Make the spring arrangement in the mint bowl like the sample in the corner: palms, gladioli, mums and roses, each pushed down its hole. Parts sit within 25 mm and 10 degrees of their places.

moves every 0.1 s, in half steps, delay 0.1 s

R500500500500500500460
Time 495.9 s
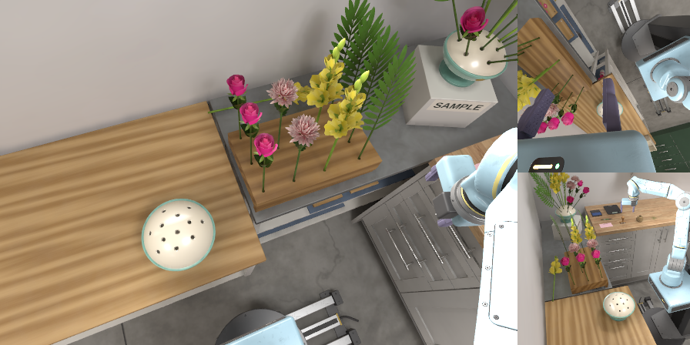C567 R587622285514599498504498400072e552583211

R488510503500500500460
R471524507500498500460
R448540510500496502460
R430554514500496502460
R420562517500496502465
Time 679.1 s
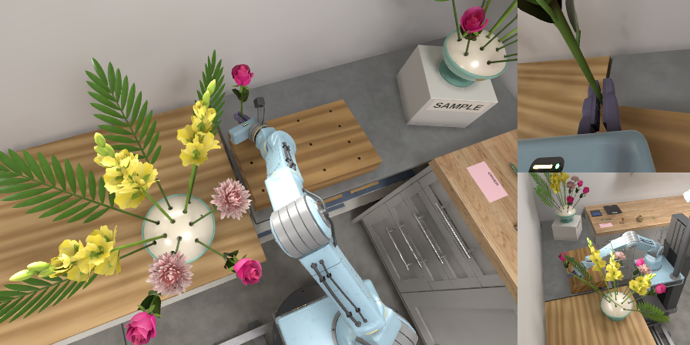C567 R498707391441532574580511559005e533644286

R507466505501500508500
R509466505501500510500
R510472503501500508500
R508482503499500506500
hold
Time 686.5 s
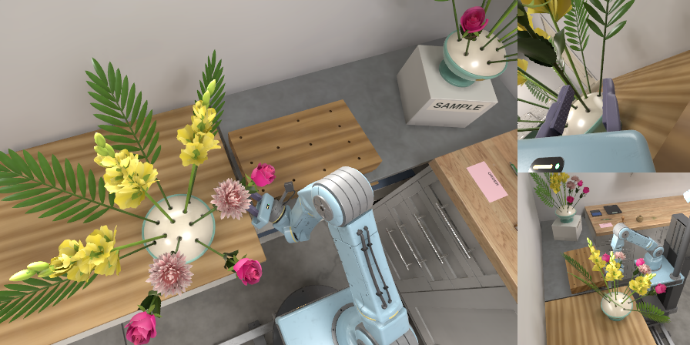C567 R508703330421462547527548584041e558641303

R594480561500524500500
R594480559500526500500
R596480557500526500500
R599478552500524500500
R601478548500524500500
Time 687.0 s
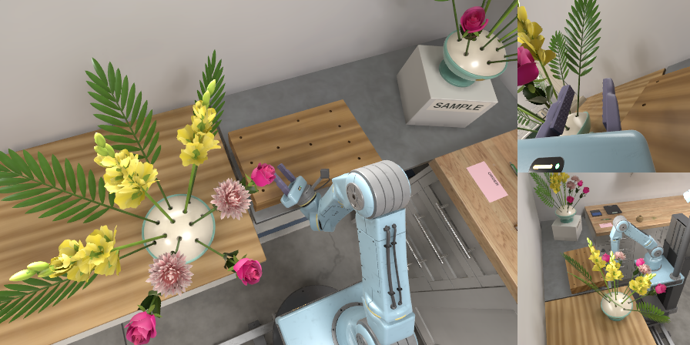C567 R534698346434462564545548575041e573636304

R600478544500526500500
R594480539500524500500e535484492
R577484531500520500500e527488495
R558488523502514500500e521492496
R529494511500508500500
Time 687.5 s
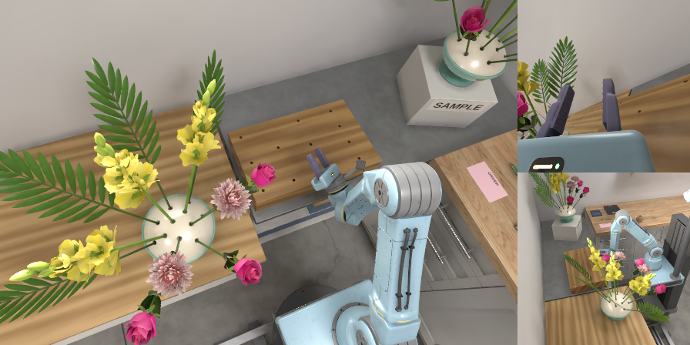C567 R558692356448462576560548565041e583632302

R509498505
hold
R500500500
hold
hold
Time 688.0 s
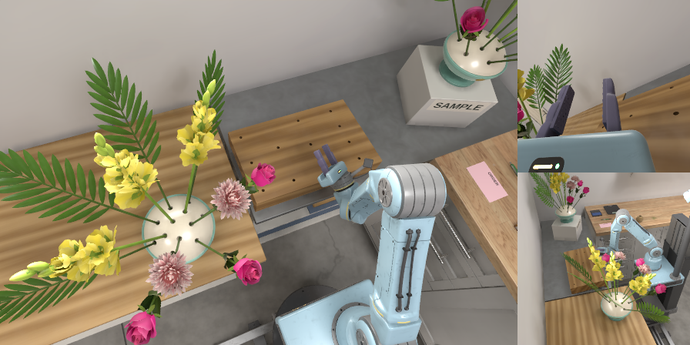C567 R560692357450462578561548563041e583631302

hold
hold
hold
hold
hold
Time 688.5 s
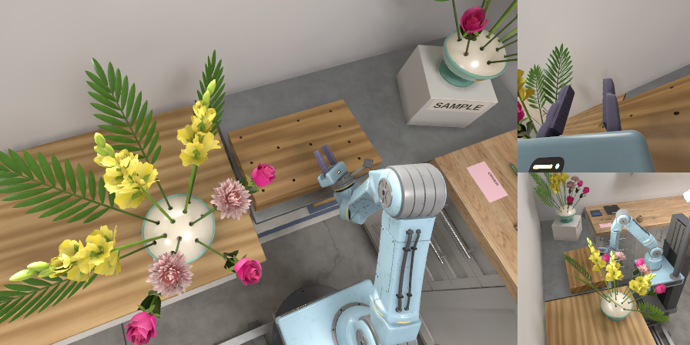C567 R560692357450462578561548563041e583631302

done
